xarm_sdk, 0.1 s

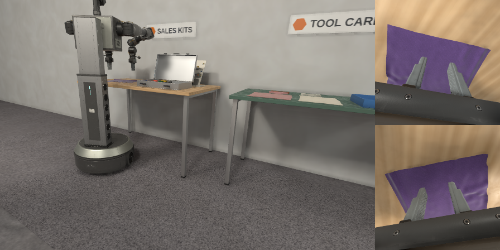R 507 -139 939, -1 -1 -100, -100 1 1, 40. L 512 141 939, -1 0 -100, 100 -1 -1, 40. Base. Camera -1816 -971 1007, 96 8 -28, 9 -100 4
right.set_servo_cartesian([507.2, -139.3, 939.1, 179.4, -0.3, -90.5])
right.set_gripper_position(313)
left.set_servo_cartesian([512.4, 141.1, 939.3, -179.7, -0.2, 89.4])
left.set_gripper_position(306)
base.move(0.0, 0.0, 0.0)

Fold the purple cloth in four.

right.set_servo_cartesian([516.7, -144.9, 894.4, 180.0, -0.3, -90.9])
left.set_servo_cartesian([523.0, 147.1, 894.6, -180.0, -0.2, 89.4])
base.move(0.2, 0.0, 0.0)
